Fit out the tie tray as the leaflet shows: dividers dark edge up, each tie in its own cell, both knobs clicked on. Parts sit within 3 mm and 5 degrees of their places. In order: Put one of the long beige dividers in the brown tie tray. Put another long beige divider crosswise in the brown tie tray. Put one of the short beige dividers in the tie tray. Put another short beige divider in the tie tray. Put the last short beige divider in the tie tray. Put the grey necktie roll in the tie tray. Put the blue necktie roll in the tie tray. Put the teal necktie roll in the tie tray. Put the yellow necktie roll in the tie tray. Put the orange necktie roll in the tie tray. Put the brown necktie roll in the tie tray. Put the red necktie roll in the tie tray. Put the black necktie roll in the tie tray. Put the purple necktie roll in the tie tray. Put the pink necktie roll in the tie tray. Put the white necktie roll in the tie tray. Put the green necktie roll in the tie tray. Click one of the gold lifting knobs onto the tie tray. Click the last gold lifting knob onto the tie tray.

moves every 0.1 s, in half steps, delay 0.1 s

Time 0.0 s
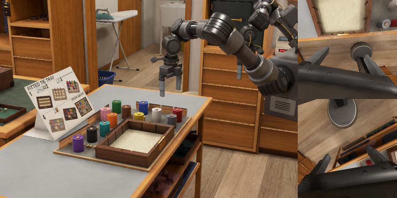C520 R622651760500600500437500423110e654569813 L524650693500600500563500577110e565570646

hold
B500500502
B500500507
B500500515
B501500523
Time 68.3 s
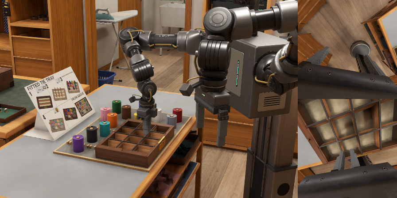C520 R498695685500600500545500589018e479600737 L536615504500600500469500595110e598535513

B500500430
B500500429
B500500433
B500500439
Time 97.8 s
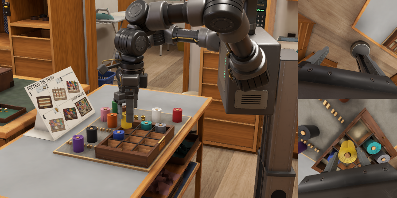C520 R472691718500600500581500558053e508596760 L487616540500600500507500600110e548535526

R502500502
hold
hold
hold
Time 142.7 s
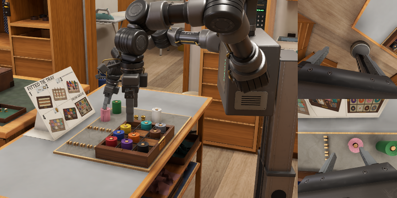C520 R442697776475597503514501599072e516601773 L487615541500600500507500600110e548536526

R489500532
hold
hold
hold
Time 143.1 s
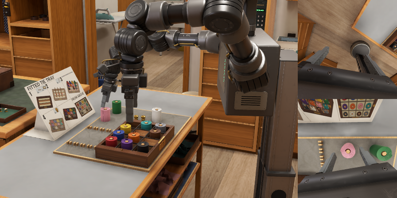C520 R440697782477597504516500599072e513604768 L487615540500600500507500600110e548536526

hold
hold
hold
R500510500
R502522502
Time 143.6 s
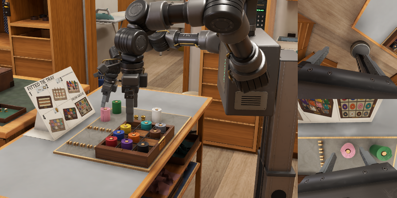C520 R440697782476597504516500599072e513604768 L487615541500600500507500600110e548536527

R502536502
R500544500
R500540500
R500530500
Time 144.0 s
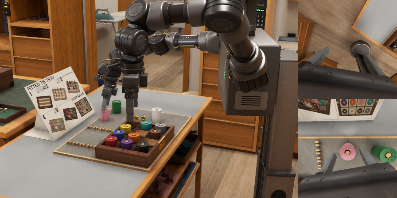C520 R440703782476597504516500599072e512609766 L487615541500600500507500600110e548536527

R500516500500502502500
hold
hold
R500498500500500500472
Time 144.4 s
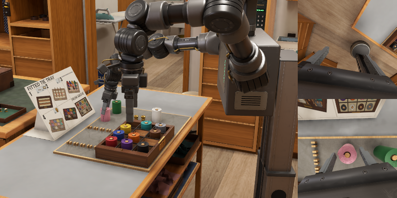C520 R440708782476597504516500599072e512613765 L487615540500600500507500600110e548536527

hold
hold
hold
hold
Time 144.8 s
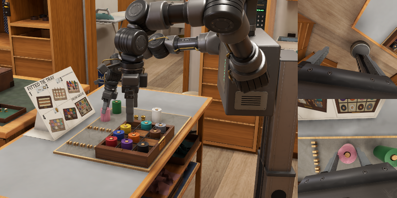C520 R440707782476597504516500599053e512613765 L487615541500600500507500600110e548536527

hold
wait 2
R500480500
R502460498
R513442482
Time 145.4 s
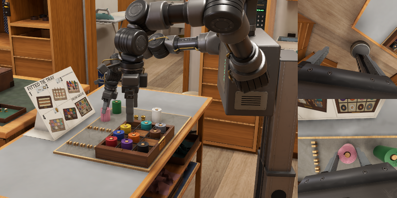C520 R440706782476597504516500599053e512612766 L487615541500600500507500600110e548536527

R530440459
R547450431
R558466413
R563476406
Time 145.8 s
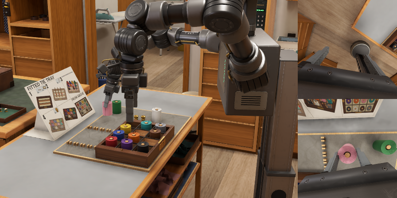C520 R445695774475597505517500599053e517600775 L487615541500600500507500600110e548536527

R565478404
R565480404
R565478402
R565478402
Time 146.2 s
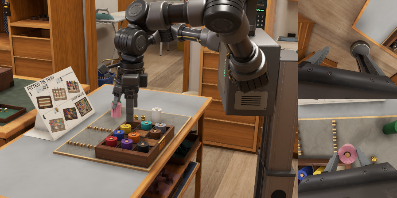C520 R458691755475597504517500599053e522595780 L487615541500600500507500600110e548536527

R565480402
R565480402
R563478402
R565478402
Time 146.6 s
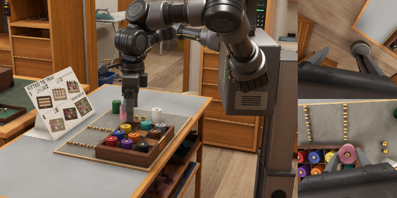C520 R471686736475597504517500599053e520592777 L487615541500600500507500600110e548536527

R565482402
R560498409e459492438
R553516420e458504432
R534534448
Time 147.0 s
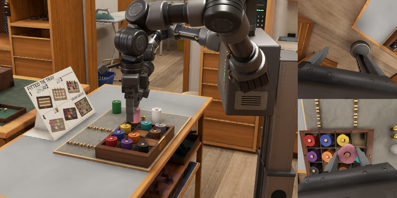C520 R482683719475597504517500599053e513590767 L487615541500600500507500600110e548536527

R516542475
R505530493
hold
hold
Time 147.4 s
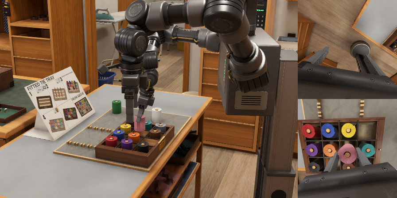C520 R488690710476597504517500599053e509595760 L487615540500600500507500600110e548536526

hold
hold
R500500500
hold
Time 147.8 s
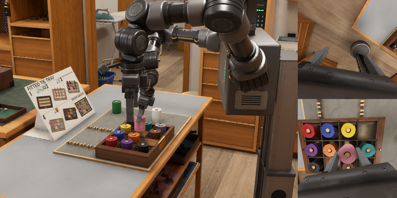C520 R488690710476597504517500599053e509595760 L487615540500600500507500600110e548536526

hold
hold
hold
R502520500
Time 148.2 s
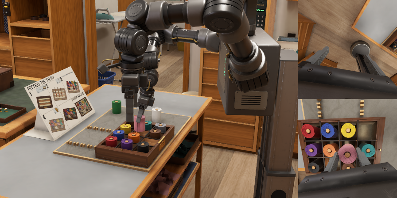C520 R488690710476597504517500599053e509595760 L487615541500600500507500600110e548536526

R502540500
R502560500
R500562500
R500554500
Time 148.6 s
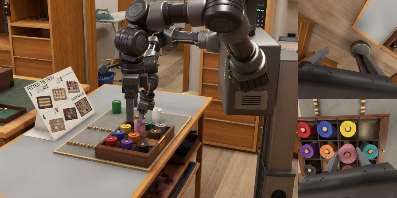C520 R488697710476597504517500599053e508600760 L487615540500600500507500600110e548536526

R500536500
R500516500
R502504500500500502512
hold
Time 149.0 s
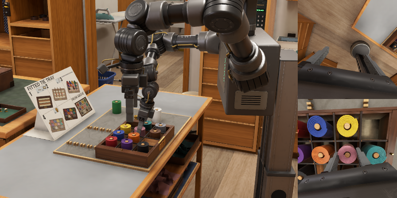C520 R488705710476597504517500599053e509607760 L487615541500600500507500600110e548536526

hold
hold
hold
hold
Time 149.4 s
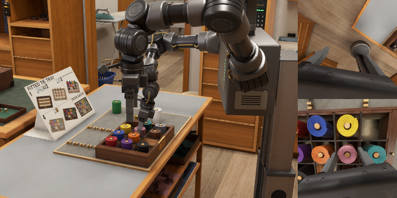C520 R489705710475597504516500599065e509607759 L487615541500600500507500600110e548536526

R500480500
R500460500
R500444502e499452504
R504444511500500498507e504452513
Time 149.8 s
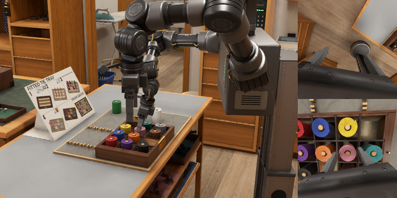C520 R489700710475597504516500599065e509604760 L487615541500600500507500600110e548536526

R513464538499500496500e519466541
R524490571499500492500
R530502596498500490500
R537512609498500488500
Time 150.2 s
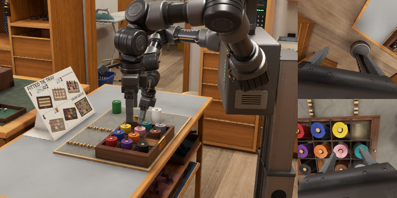C520 R491694719479598504516500599072e512597767 L487615540500600500506500600110e548535526

R535508610496500489500
R535506610498500488500
R536506607498500490500
R537506609498500490500
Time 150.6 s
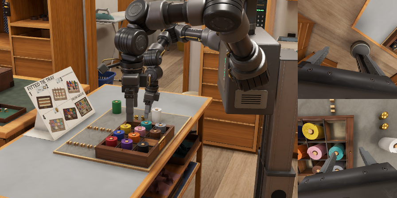C520 R498695741486599502516500599072e528598787 L487615541500600500507500600110e548535526

R537506611498500488500e583496559
R535506612498500488500e579492549
R535506610498500488500
R534506606498500490500
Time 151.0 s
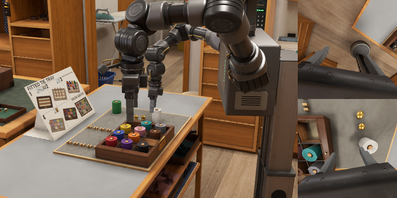C520 R506697764494600500516501599072e546598800 L487615541500600500507500600110e548536526

R528504584501500492500
R520502559501500494500
R509500529
R502502512
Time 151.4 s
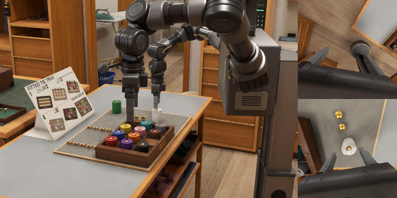C520 R511698780499600500516501599072e557598805 L487615541500600500507500600110e548536527

R498500500
hold
hold
hold
R500510500
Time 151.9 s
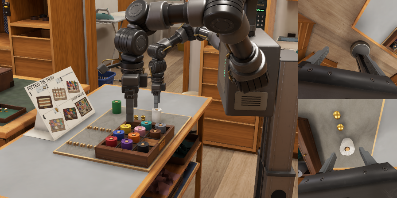C520 R511698780499600500516500599072e557598805 L487615541500600500507500600110e548536527

R500522500
R500536500
R500544500
R500540500
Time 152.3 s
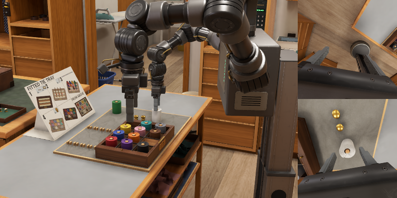C520 R511703780500600500516500599072e556600805 L487615540500600500507500600110e548536527

R500530500
R500514500500500500500
hold
hold
